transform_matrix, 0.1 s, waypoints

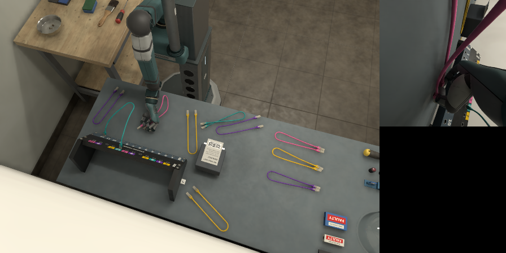R -3 549 850, 46 73 -51, -85 53 0, 0, tips 17 35 105, 19 56 107, 7 45 63. Base. Camera -448 923 2090, 17 -34 -93, -94 -32 -5
matrix: -0.267 -0.849 0.456 -0.003 -0.435 0.528 0.729 0.549 -0.860 -0.004 -0.511 0.850; gripper: 0.000; thumb: 0.017 0.035 0.105; index: 0.019 0.056 0.107; middle: 0.007 0.045 0.063
base: 0.000 0.000 0.000

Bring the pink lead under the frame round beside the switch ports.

matrix: -0.266 -0.848 0.458 -0.002 -0.434 0.529 0.729 0.549 -0.860 -0.005 -0.510 0.849; gripper: 0.001; thumb: 0.017 0.037 0.104; index: 0.019 0.054 0.106
